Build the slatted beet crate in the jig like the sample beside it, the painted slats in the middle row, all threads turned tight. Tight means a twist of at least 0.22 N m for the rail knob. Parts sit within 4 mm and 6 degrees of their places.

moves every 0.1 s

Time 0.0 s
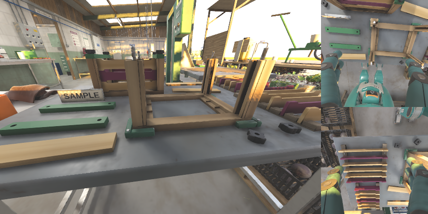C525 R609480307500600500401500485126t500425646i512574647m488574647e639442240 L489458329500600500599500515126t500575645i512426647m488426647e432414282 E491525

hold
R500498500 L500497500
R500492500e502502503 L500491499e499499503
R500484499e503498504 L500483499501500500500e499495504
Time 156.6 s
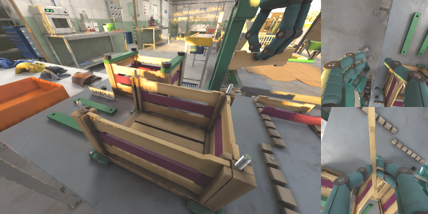C538 R563514320503599489521489403001t500489644i512508646m488508646e615459275 L415510268500600500529500596039t500529645i512473646m488472647e367438213 E495538

R444500492500484501500
R445500491500484500500
R445500491500483500500
R444500492500483501500
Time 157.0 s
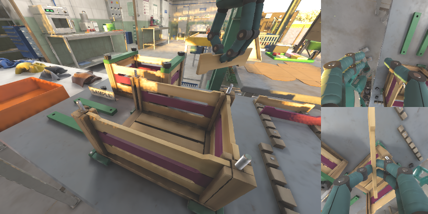C538 R539514317505599490545489411001t500489644i512508646m488508646e600461286 L415510268500600500529500596039t500529645i512473646m488472647e367438213 E495538

R444500492500483501500
R445500492500484500500
R445500492500484500500
R445500492500483500500
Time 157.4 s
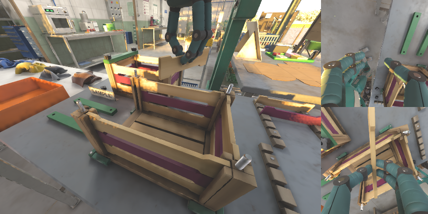C538 R514514314507599491565489425001t500489644i512508646m488508646e579462293 L415510268500600500529500596039t500529645i512473646m488472647e367438213 E495538

R445500491500483500500
R445501491501484501500
R444500492501484501500
R446501492500484500500
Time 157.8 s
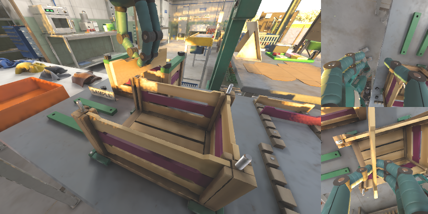C538 R490515311509599494582489444001t500489644i512508646m488508646e555462295 L415510268500600500529500596039t500529645i512473646m488472647e367438213 E495538

R452504493500485500500
R462508494501488501500
R479506497501494501500
hold
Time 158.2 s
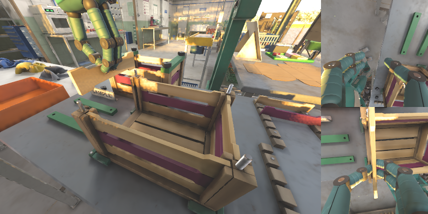C538 R474517309510599495590489459001t500489644i512508646m488508646e539462292 L415510268500600500529500596039t500529645i512473646m488472647e367438213 E495538

R500499500
hold
R500500500
hold
hold
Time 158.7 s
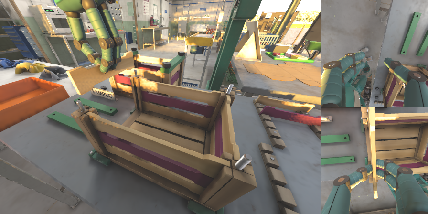C538 R473517309510599496590489459001t500489644i512508646m488508646e539462292 L415510268500600500529500596039t500529645i512473646m488472647e367438213 E495538

R500505500501499499500
R500511499503499497500
R499513499504499497500
R499512499505500498500
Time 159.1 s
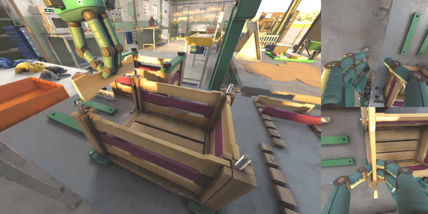C538 R473520309513599499591488460001t500489644i512508646m488508646e538463292 L415510268500600500529500596039t500529645i512473646m488472647e367438213 E495538

R500511500
R500510500
R499508498500499500500
R497507496500498500500
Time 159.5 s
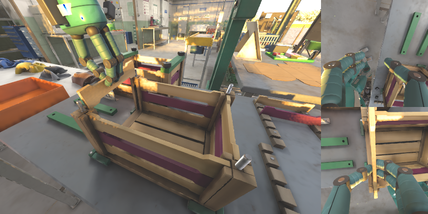C538 R473525309514599502591488459001t500489644i512508646m488508646e537465292 L415510268500600500529500596039t500529645i512473646m488472647e367438212 E495538

R497507497499498500500
R499507499
R501505498499502501500
R502503498499504501500t500527484i500477487
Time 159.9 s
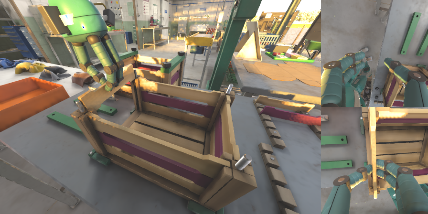C538 R473527308514599501591488460001t500489644i512508646m488508646e537466291 L415510268500600500529500596039t500529645i512473646m488472647e367438212 E495538

R502507500496502502500
R501515503493499503500
R501527503
R500534501
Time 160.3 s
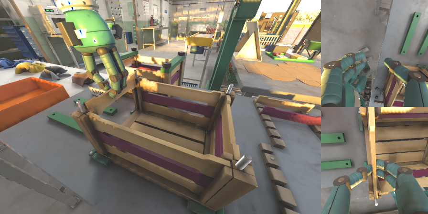C538 R473534309511599495591488460001t500489644i512508646m488508646e538471291 L415510268500600500529500596039t500529645i512473646m488472647e367438213 E495538

R500537500
R500537501
R500536500
R500533500t500521489i500482491m500482491
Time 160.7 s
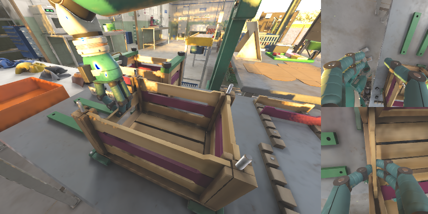C538 R474551309511599495591488460001t500489644i512508646m488508646e536480289 L415510268500600500529500596039t500529645i512473646m488472647e367438213 E495538

R500526500t500508497i500494498m500494498
R500518500t500499500i500501500m500501500
R500509500t500498500i500502500m500502500
Rt500497499i500503499m500503499
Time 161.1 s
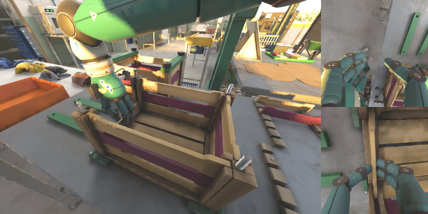C538 R474559309511599495591488460006t500487645i512510646m488510647e535484288 L415510268500600500529500596039t500529645i512473646m488472647e367438212 E495538

Rt500496500i500504500m500504500
Rt500497500i500503500m500503500
R500500500i500504500m500505500
R500498500i500504500m500504500
